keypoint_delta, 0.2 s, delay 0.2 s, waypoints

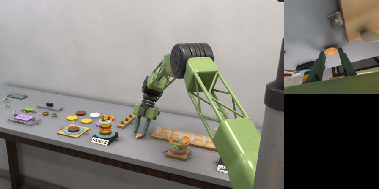R -1 680 1399, -25 88 -40, 84 0 -54, 38. Base. Camera 695, 1 32 95, 100 -2 0

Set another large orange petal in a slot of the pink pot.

R499461486569531564559522567 B500500500
